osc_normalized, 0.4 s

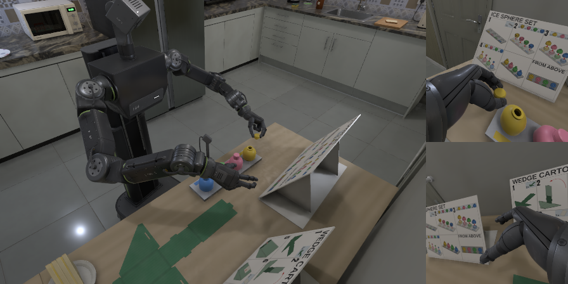R 697 -99 222, 19 82 -53, 97 -23 0, 77, tips 13 -6 105, 20 82 107, 5 85 105, -8 34 55, -18 33 50. L 575 224 112, 48 -62 -62, -79 -61 -1, 20, tips 12 -21 104, 20 -53 105, 6 -55 106, -8 -34 49, -18 -33 44. Base. Camera 938 -578 796, -46 61 -65, 79 61 0

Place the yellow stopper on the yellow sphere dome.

[0.000, 0.000, 0.000, 0.000, 0.000, 0.000, -0.93, 0.000, 0.000, 0.000, 0.000, 0.000, 0.000, 0.000, 0.000, 0.000, 0.000, 0.000, 0.000, 0.000, 0.000, 0.000, 0.001, -0.004, 0.004, -0.009, -0.004, -0.008, 0.86, 0.000, 0.000, 0.000, 0.000, 0.000, 0.000, 0.000, 0.000, 0.000, 0.000, 0.000, 0.000, -0.002, -0.006, -0.005, 0.000, 0.000, 0.000]
